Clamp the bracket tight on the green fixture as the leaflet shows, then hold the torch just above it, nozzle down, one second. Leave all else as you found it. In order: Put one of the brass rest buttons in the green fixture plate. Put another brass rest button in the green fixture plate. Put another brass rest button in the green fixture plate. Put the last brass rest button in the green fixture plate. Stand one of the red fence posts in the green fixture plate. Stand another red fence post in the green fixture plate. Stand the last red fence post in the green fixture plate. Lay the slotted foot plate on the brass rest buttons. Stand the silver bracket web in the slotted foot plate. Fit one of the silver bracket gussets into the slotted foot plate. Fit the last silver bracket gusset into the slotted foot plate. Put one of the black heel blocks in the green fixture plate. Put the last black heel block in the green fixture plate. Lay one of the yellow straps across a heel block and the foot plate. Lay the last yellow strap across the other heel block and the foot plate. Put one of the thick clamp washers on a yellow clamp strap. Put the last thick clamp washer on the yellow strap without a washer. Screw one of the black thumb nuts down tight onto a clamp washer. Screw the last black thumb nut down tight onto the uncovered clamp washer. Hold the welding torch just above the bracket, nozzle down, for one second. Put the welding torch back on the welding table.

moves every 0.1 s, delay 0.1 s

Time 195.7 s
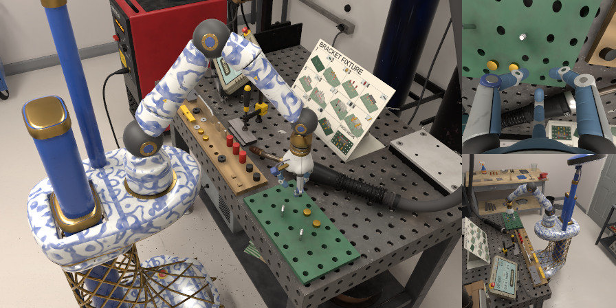C542 R544735474501600500488500599039t500472646i524514646m476514646e482622491

R457500548500493501500
R456500549500493501500
R456500549500493501500e468489510
R456500548500493501500
R456500548500493501500
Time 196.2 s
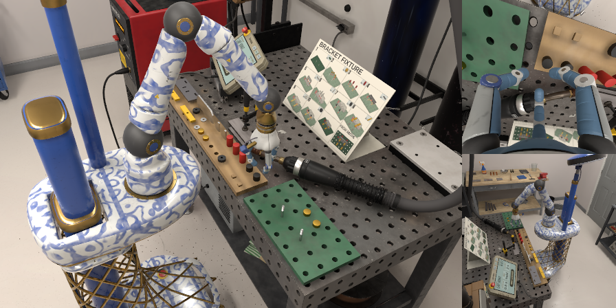C542 R521735498501600500476500597040t500472646i524514646m476514646e464614496

R457499548500493501500
R457499549500493501500
R457500548501494501500
R457500548501494500500
R457500548501493500500
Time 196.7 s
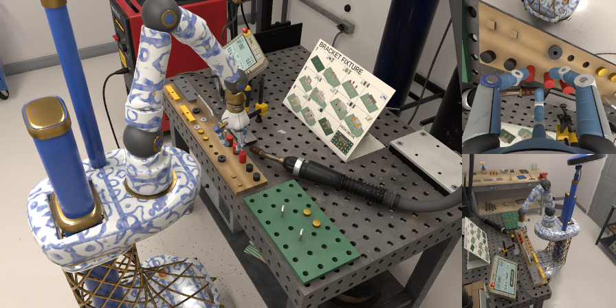C542 R498735524501600499465501594040t500472646i524514646m476514646e452611498

R458500548501493501500
R460501545500493501500e485504517
R464504540500494501500
R475511528501496501500
R488518514
